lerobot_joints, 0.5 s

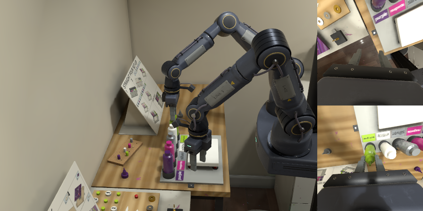R joints -14 56 12 75 -32 62 -143, 544 -22 134, -1 0 -100, -6 100 0, 28. L joints 19 20 5 117 -32 43 -13, 382 310 143, 0 0 -100, -39 -92 0, 52. Torso joints 577. Base. Camera 226 1345 951, 24 -85 -48, -97 -24 -6
{"right_j1.pos": -14.1, "right_j2.pos": 56.5, "right_j3.pos": 11.7, "right_j4.pos": 74.8, "right_j5.pos": -32.3, "right_j6.pos": 61.6, "right_j7.pos": -143.4, "right_grip.pos": 25, "left_j1.pos": 18.7, "left_j2.pos": 19.8, "left_j3.pos": 5.3, "left_j4.pos": 116.7, "left_j5.pos": -32.3, "left_j6.pos": 43.0, "left_j7.pos": -12.9, "left_grip.pos": 48, "t1.pos": 577.4, "forward.pos": 0.0, "left.pos": 0.0, "turn_left.pos": 0.0}

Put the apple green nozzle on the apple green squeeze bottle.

{"right_j1.pos": -21.2, "right_j2.pos": 56.4, "right_j3.pos": -1.0, "right_j4.pos": 74.8, "right_j5.pos": -20.8, "right_j6.pos": 57.9, "right_j7.pos": -96.1, "right_grip.pos": 0, "left_j1.pos": 18.6, "left_j2.pos": 19.8, "left_j3.pos": 5.3, "left_j4.pos": 116.5, "left_j5.pos": -32.2, "left_j6.pos": 43.3, "left_j7.pos": -13.0, "left_grip.pos": 48, "t1.pos": 576.2, "forward.pos": 0.1, "left.pos": 0.0, "turn_left.pos": 0.0}
